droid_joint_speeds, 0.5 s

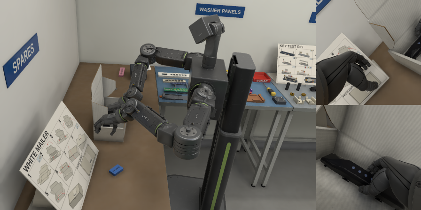R joints 93 15 -119 105 25 -59 119, 531 57 825, 21 25 -95, 97 9 24, 36, tips 13 12 105, 18 61 105, 3 61 105, -10 62 102, -23 62 92. L joints 102 85 -105 133 48 -55 58, 474 296 937, 21 -2 -98, -98 6 -21, 45, tips 13 -11 104, 18 -68 105, 3 -68 106, -11 -68 102, -23 -71 91. Torso joints 642. Base. Camera 185 1311 1709, 6 -86 -51, -99 -12 8

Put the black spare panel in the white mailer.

[0.00, 0.00, 0.00, 0.00, 0.00, 0.00, 0.00, 0.52, 0.002, -0.065, 0.018, 0.001, 0.037, 0.008, -0.002, 0.024, 0.004, -0.001, 0.010, 0.003, -0.001, 0.006, 0.000, 0.00, 0.00, 0.00, 0.00, 0.00, 0.00, 0.00, 0.44, 0.000, 0.000, 0.000, 0.000, 0.000, 0.000, 0.000, 0.000, 0.000, 0.000, 0.000, 0.000, 0.000, 0.000, 0.000, 0.000, 0.000, 0.000, 0.000]
